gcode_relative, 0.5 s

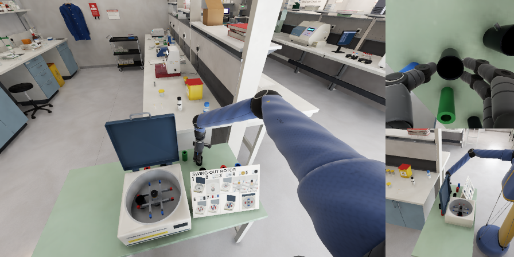R 883 -215 81, 0 0 -100, -87 50 0, 46, tips 0 -36 177, 15 34 178, -15 32 178. Base. Head -11 40. Camera 143 -22 1020, 75 -14 -65, -19 -98 0

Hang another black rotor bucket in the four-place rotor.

G91 G1 X-0.5 Y-0.1 Z6.1 A0.0 B0.0 C0.0 S27.6
M100 (thumb) 0.0 18.2 -4.8
M100 (index) 0.0 -9.8 -2.0
M100 (middle) 0.0 -11.3 -3.1
